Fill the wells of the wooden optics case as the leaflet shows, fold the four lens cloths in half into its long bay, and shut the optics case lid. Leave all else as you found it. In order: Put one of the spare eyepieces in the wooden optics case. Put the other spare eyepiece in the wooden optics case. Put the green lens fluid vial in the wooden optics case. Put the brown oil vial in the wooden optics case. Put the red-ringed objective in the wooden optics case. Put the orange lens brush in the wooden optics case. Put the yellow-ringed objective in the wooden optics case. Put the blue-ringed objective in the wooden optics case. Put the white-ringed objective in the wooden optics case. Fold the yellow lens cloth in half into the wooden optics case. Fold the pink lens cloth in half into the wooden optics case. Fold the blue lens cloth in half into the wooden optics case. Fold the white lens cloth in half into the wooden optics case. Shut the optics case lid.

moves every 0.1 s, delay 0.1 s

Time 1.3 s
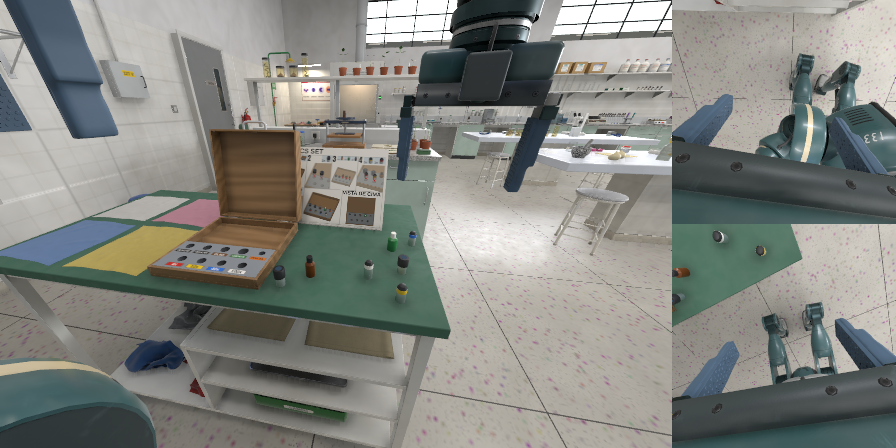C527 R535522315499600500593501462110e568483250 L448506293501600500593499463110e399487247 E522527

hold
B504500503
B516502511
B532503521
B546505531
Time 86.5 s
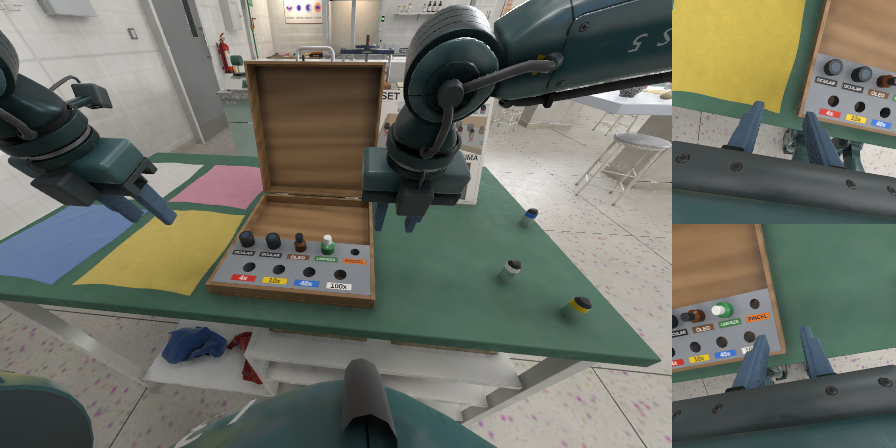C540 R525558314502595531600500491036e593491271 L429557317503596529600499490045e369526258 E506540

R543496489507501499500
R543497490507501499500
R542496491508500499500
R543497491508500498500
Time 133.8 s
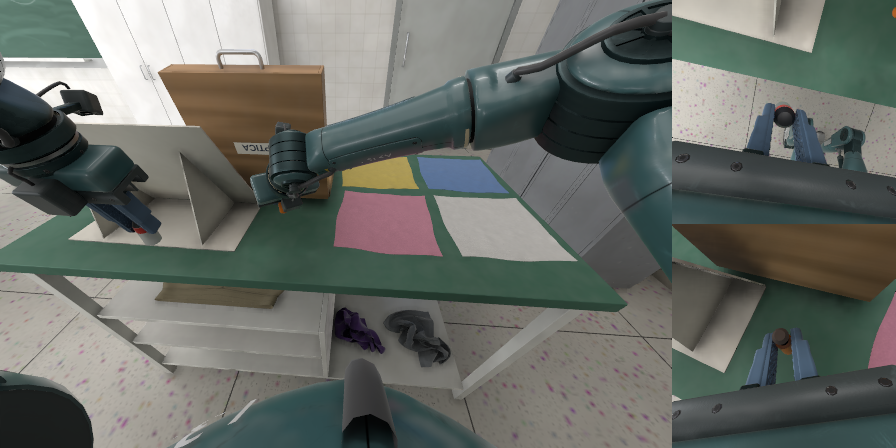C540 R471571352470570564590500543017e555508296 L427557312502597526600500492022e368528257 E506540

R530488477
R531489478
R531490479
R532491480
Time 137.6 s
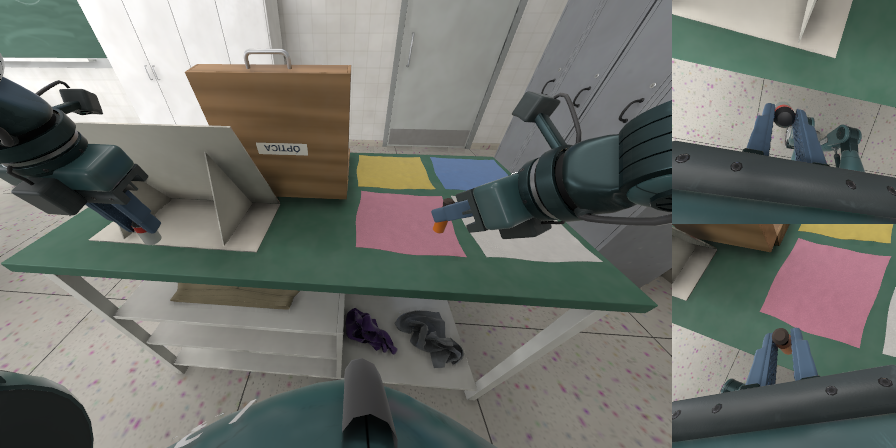C540 R541555318470571564590500543017e623511248 L427557312502596526600500492022e368528257 E506540

B499525501
B499527500
B499528500
B499529500
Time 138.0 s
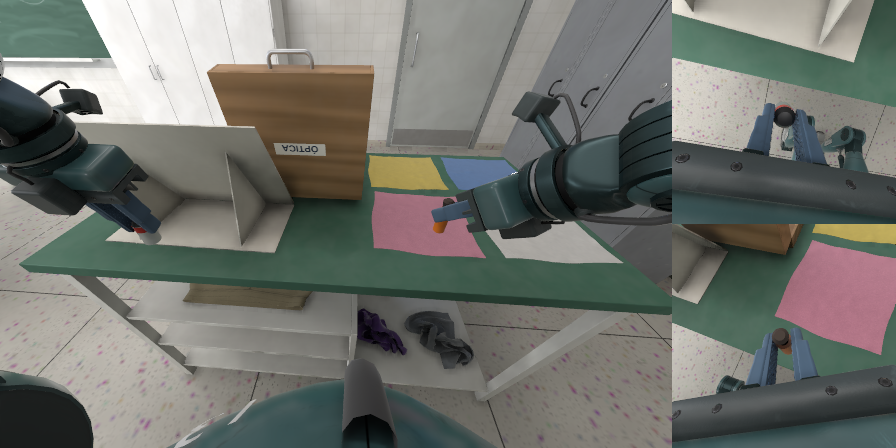C540 R541555318470571564590500543017e623511248 L427557312502597526600500492022e368528257 E506540

B499530500
B499532500
B498533500
B498534500
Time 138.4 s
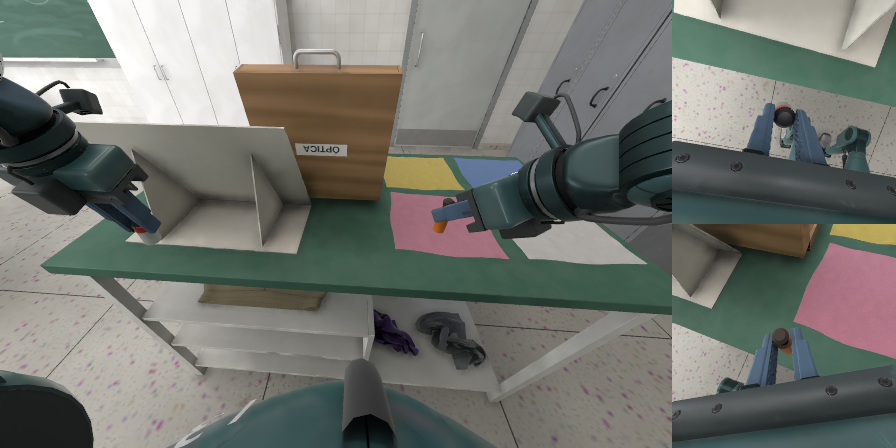C540 R541555318470571564590500543017e623511248 L427557312502597526600500492022e368528257 E506540

B498535500
B499537501
B499538501
B499538500
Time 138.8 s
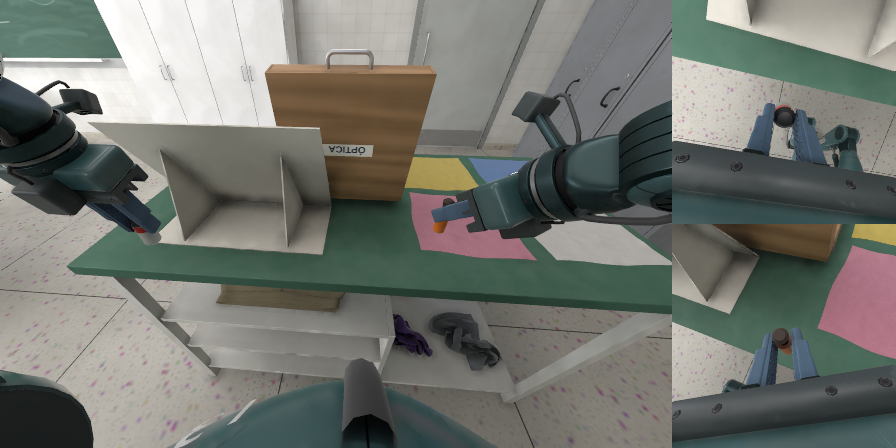C540 R541555318470571564590500543017e624511248 L427557312502596526600500492022e368528257 E506540

B498539500
B498540500
B498540501
B498541500
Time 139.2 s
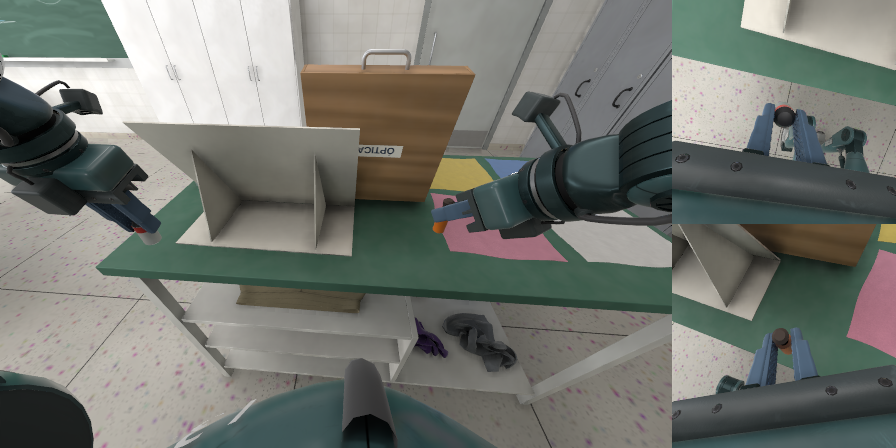C540 R541555318470571564590500543017e623511248 L427557312502596526600500492022e368528257 E506540

B498542500
B499542500
B499542501
B498542500
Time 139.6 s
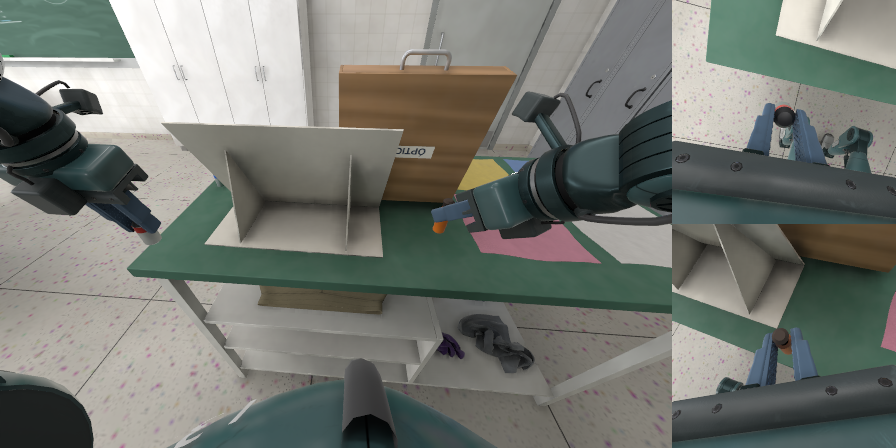C540 R541555318470571564590500543017e623511248 L427557312502597526600500492022e368528257 E506540

B498543500
B498543500
B498543501
B498542501
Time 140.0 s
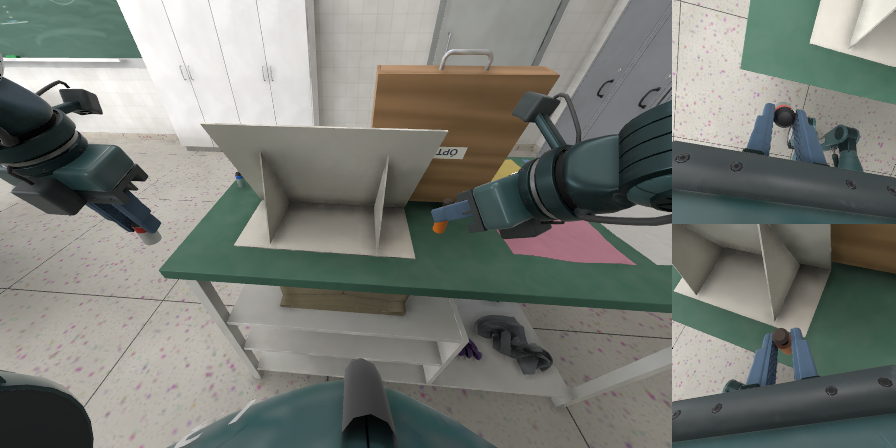C540 R541555318470571564590500543017e624511248 L427557312502597526600500492022e368528257 E506540

B498542500
B499542500
B499542500
B498542500
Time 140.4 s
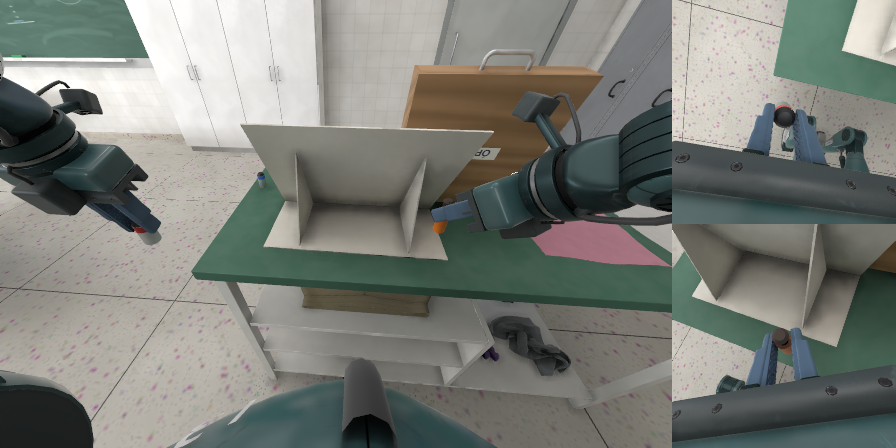C540 R541555318470571564590500543017e623511248 L427557312502596526600500492022e368528257 E506540

B498541500
B498540501
B499539501
B498539500
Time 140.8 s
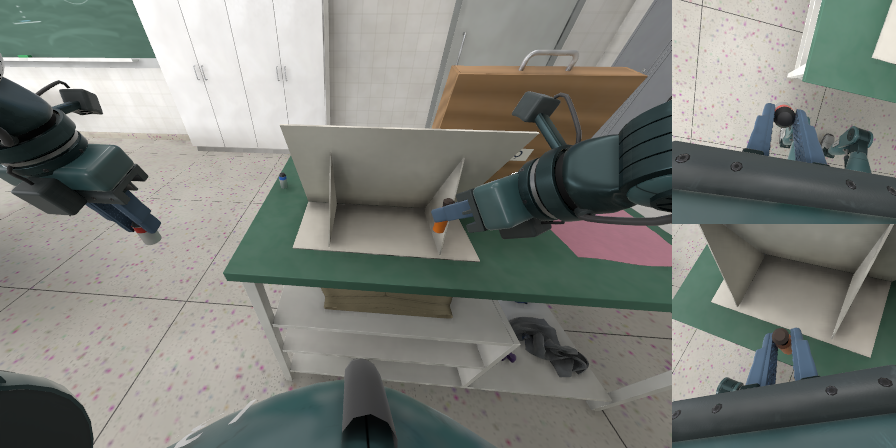C540 R541555318470571564590500543017e623511248 L427557312502596526600500492022e368528257 E506540

B498538500
B498537500
B499536500
B499535500
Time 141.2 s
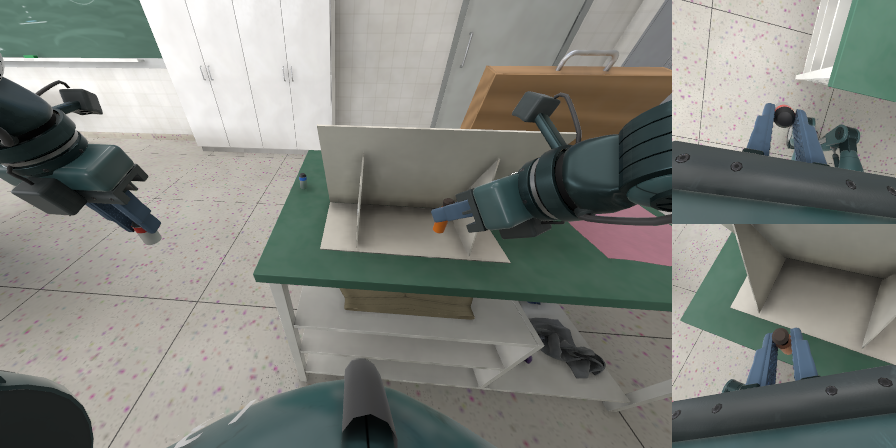C540 R541555318470571564590500543017e624511248 L427557312502596526600500492022e368528257 E506540

B499534500
B499532500
B499531501
B498530501
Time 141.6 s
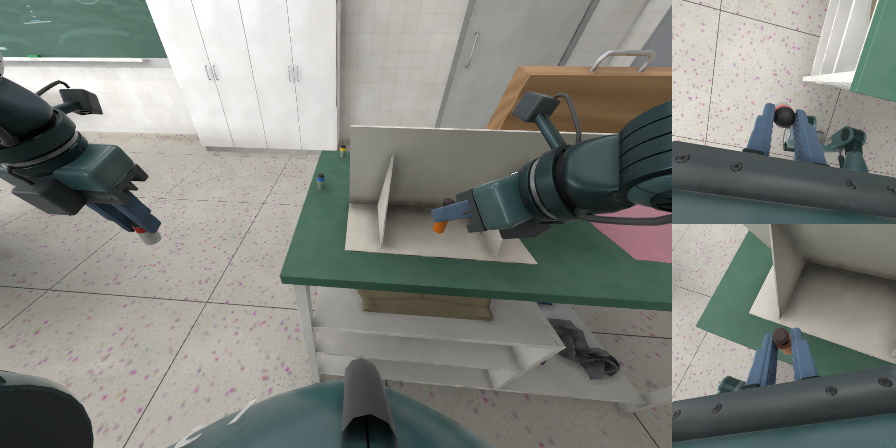C540 R541555318470571564590500543017e623511248 L427557312502597526600500492022e368528257 E506540

B498529500
B499527500
B499526500
B499524500
